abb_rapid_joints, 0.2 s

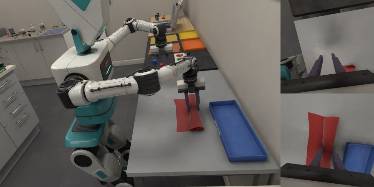R joints 97 8 -105 67 98 -78 -30, 554 -28 33, 7 0 -100, 100 -4 7, 37. L joints 114 55 -104 111 -75 90 -37, 419 247 132, 0 0 -100, 100 -3 0, 38. Torso joints 335. Base. Camera 423 -885 672, -13 85 -51, 99 6 -15
T_ROB_R: MoveAbsJ [97.0,8.0,-105.3,67.1,98.5,-77.7,-30.1], vmax, fine, tool0;
T_ROB_R: g_MoveTo 36.6;
T_ROB_L: MoveAbsJ [114.2,54.5,-104.4,111.3,-75.1,90.1,-36.7], vmax, fine, tool0;
T_ROB_L: g_MoveTo 38.5;
Set_torso [334.6];
Set_base [0.0,0.0,0.0];

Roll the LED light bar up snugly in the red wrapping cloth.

T_ROB_R: MoveAbsJ [101.2,11.9,-109.1,83.7,86.2,-70.2,-14.6], vmax, fine, tool0;
T_ROB_R: g_MoveTo 24.4;
T_ROB_L: MoveAbsJ [114.3,54.6,-104.4,111.3,-75.1,90.1,-36.7], vmax, fine, tool0;
Set_base [-0.1,0.0,0.0];
